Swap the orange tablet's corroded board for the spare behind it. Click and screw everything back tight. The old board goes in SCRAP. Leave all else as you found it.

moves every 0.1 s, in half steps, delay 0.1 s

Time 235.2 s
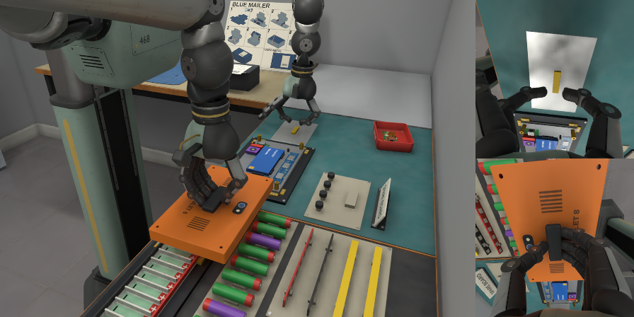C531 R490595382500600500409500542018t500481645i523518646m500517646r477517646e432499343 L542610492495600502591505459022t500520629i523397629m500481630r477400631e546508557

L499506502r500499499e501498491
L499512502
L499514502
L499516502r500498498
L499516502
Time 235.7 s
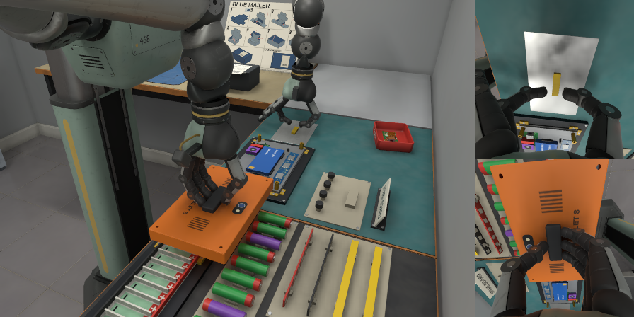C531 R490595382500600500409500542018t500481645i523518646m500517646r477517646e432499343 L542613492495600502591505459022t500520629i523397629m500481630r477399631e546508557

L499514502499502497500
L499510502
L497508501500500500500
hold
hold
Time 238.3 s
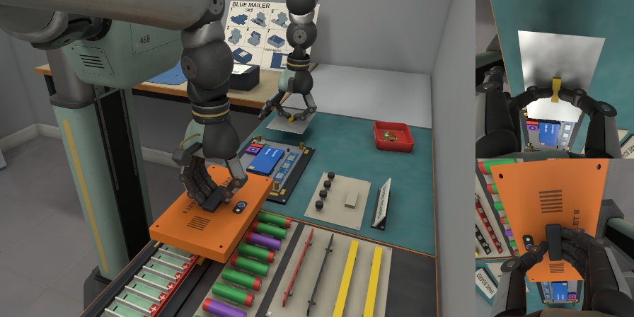C531 R490594383500600500409500542018t500481645i523518646m500517646r477517646e432499343 L537603483496600502591504459006t500514629i523415642m500490630r477417643e546503551

L447496412
L447500412
L447500412i500502501r500502501e495500395
L448500413500500500500e490500398
L450504417e485508402
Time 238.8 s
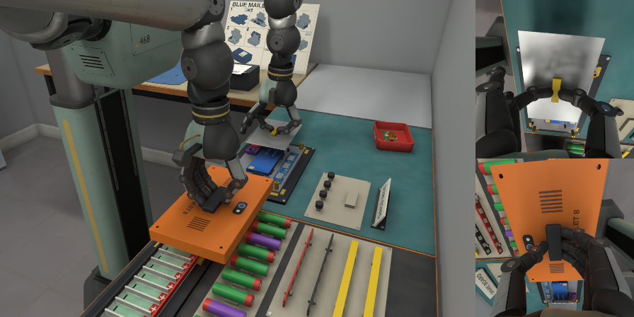C531 R490595382500600500409500542018t500481645i523518646m500517646r477517646e432499343 L522602458496600502591505459006t500514629i523418643m500490630r477422645e548501523

L453514424e482516410
L468526448
L484530474
L495518494
hold
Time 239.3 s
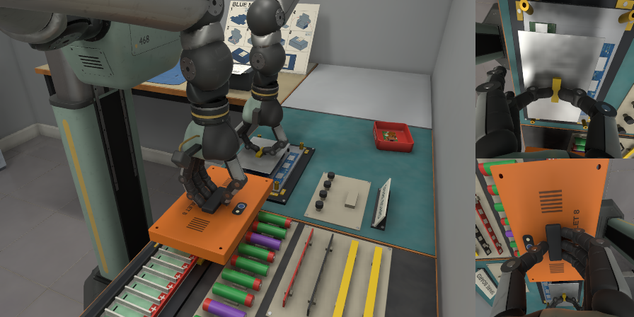C531 R490595382500600500409500542018t500481645i523518646m500517646r477517646e432499343 L514608443496600503591505459006t500514629i523418644m500490630r477423645e544506503

hold
hold
L499500502
L498504503
L498508503
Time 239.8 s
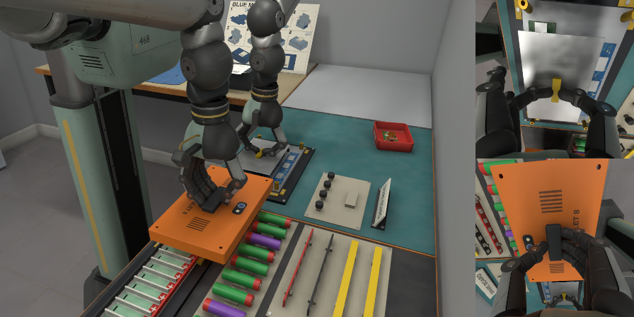C531 R490595382500600500409500542018t500481645i523518646m500517646r477517646e432499343 L514608443496600502591505459006t500514629i523418644m500490630r477423645e544506503

L499508504500502500500
L499508504
Ri500489496 L499510502
L498510503
L498516503
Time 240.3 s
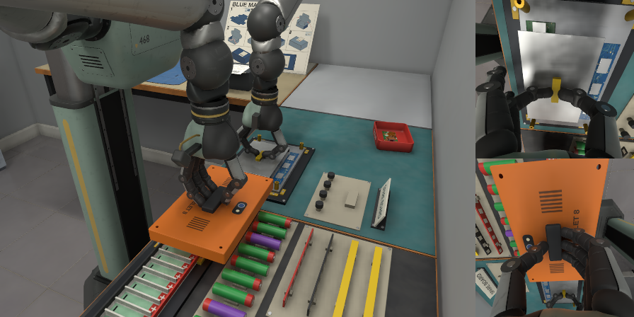C531 R490594382500600500409500542018t500481645i523518646m500517646r477517646e432499343 L514610443496600502591505458006t500514629i523418644m500490630r477423645e544508503

L498520503
L498524503
L498526503
L498528503
L497532505
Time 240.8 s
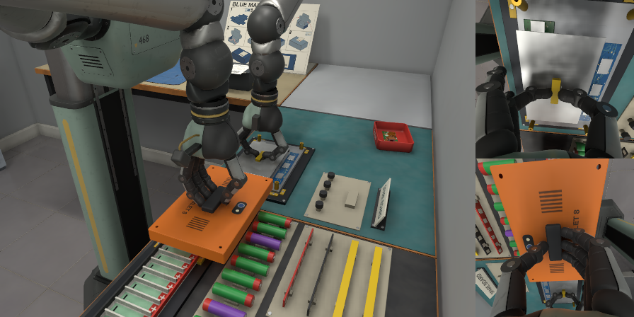C531 R490595382500600500409500542018t500481645i523518646m500517646r477517646e433499343 L514611443496600502591504458007t500514626i523418644m500489628r477423645e544508502

L497534505t500486494i500501500m500524487
L498498503
Li500502500
L499502502500500500500t500485492i500503501m500523484
R498496503
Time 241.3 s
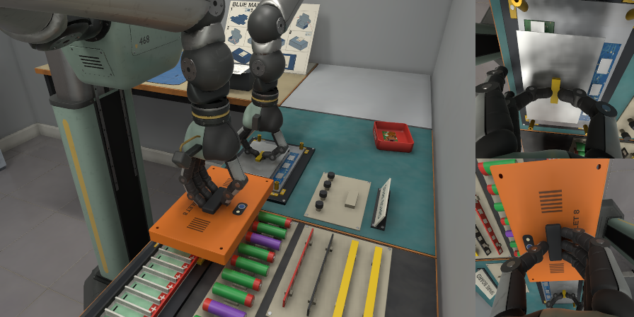C531 R490595382500600500409500542018t500481645i523518646m500517646r477517646e433500343 L514611443496600502591505458007t500513627i523421644m500489630r477423645e544508502

hold
hold
L499498502
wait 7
Lt500490494m500518489
Lt500497498m500506497
Lt500501500m500500501
Lm500499500
Lt500501500
Lt500501500m500499500
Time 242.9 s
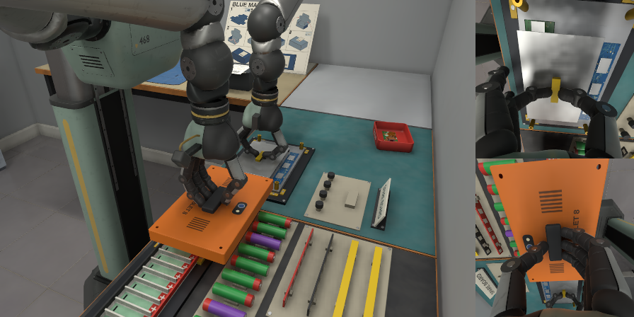C531 R490595382500600500409500542018t500481645i523518646m500517646r477517646e432499343 L514611443496600502591504458009t500514628i523422645m500488630r477423645e544508503

Lt500504500m500496500
Lt500507500i500491495m500492500r500491495
Li500486492r500483491
Lt500504501i500486492m500497500r500483490
Lt500503501i500488492r500487491
Li500491494r500490493
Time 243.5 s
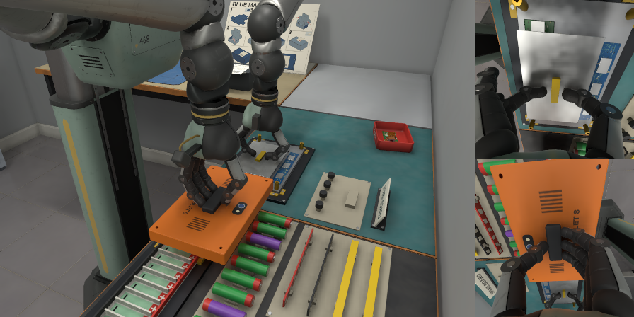C531 R490595382500600500409500542018t500481645i523518646m500517646r477517646e432499343 L514611443496600502591504458022t500520628i523409637m500481631r477407636e544508502

L501494503t500502502i500492494
L499476504i500494495r500496496
L506458509t500500501i500496497r500498498
L537448521t500498500
R502498508 L568448532498500499500i500499499
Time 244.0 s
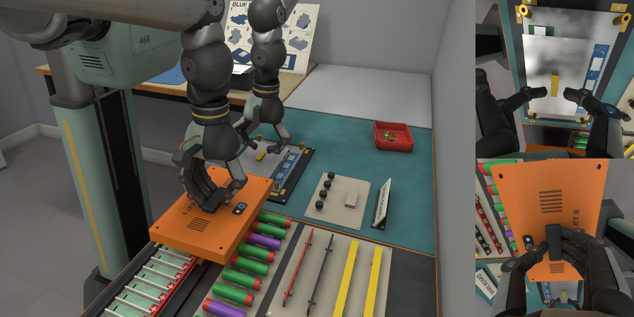C531 R490595382500600500409500542018t500481645i523518646m500517646r477517646e432499343 L515605444496600502590504458023t500522630i523398629m500481630r477398630e544505504

R510498528 L586468540
R520500548 L595488546499500497500
R529502567 L601496548499500497500i500497497
R533504579 L602498546499500497500
R534504582e585486542 L596500544498500496500i500496496e502496543
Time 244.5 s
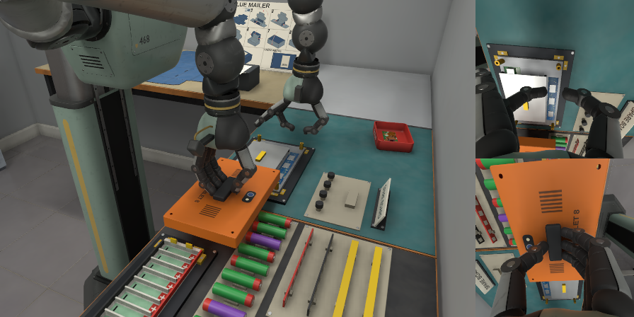C531 R495595393500600500409500542018t500481645i523518646m500517646r477517646e442498346 L541599455498600501591503458021t500520629i523400632m500481630r477398629e547500522

R534502582 L588500541
R532502580500500500500 L569498533i500496496
R534504582 L549498524i500496496
R535504580 L524498511499500497500
R535502580e569498562
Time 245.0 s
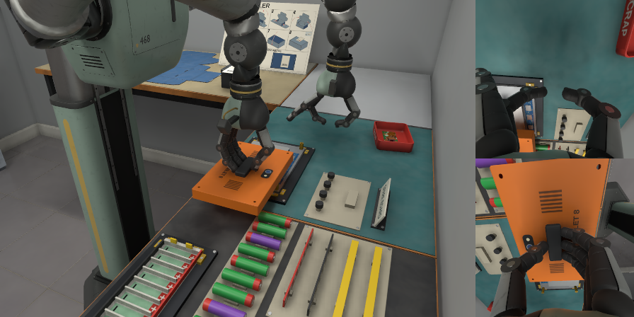C531 R505597416500600499409500542018t500481645i523518646m500517646r477517646e465496359 L561599464499600500591501458021t500520629i523400632m500481630r477398629e548500531

R533502579
R532502580
R532504580500498500500
R530508572
R520522548
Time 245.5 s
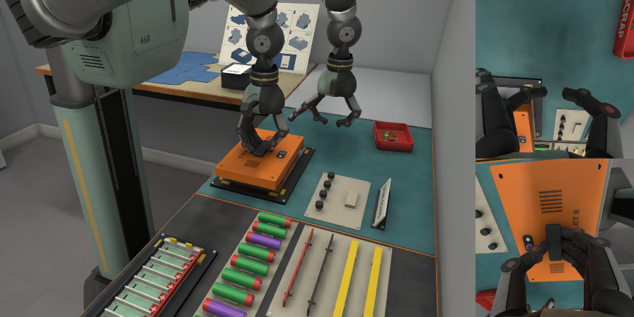C531 R515598437500600499409500541018t500481645i523518646m500517646r477517646e483496377 L561599464500600500591500458021t500520629i523400632m500481630r477398629e548500532

R508528523
R501518506
hold
hold
hold
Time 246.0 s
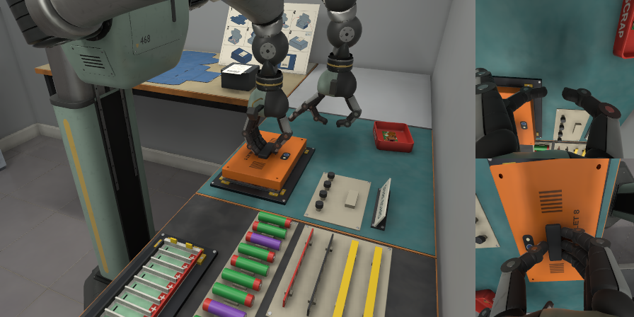C531 R518603442500600499409500541018t500481645i523518646m500517646r477517646e488500383 L561599464500600500591500458021t500520629i523400632m500481630r477398629e548500532

hold
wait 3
R498498499 Li500496497m500500501
Lt500507507i500501501m500493507r500504504
Lt500523515i500511508m500475516r500513510
Lt500543517i500522514m500462516r500523515
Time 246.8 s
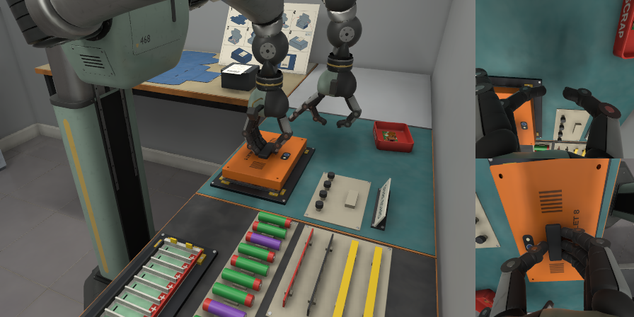C531 R518603442500600499409500541018t500481645i523518646m500517646r477517646e488500383 L561599464500600500591500458029t500524633i523400631m500477636r477400631e548500532

Lt500547509i500524513m500458508r500524513
Lr500516508
Lt500518497m500482498
hold
Lm500496499
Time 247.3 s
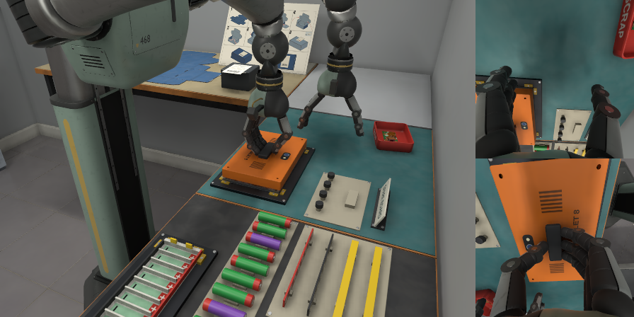C531 R518603442500600499409500541018t500481645i523518646m500517646r477517646e488500383 L561599464500600500591500458126t500573646i523425646m500428647r477425646e548500532

Lt500500499i500503500m500502499r500503500
R496498499 Lt500496499i500507500m500506499r500506500
R496500499500502500500 Lt500492500i500509500m500508500r500509500
R497502498 Lt500490500i500510500m500509500r500510500
R498504499 Lt500490500i500510500m500510500r500510500
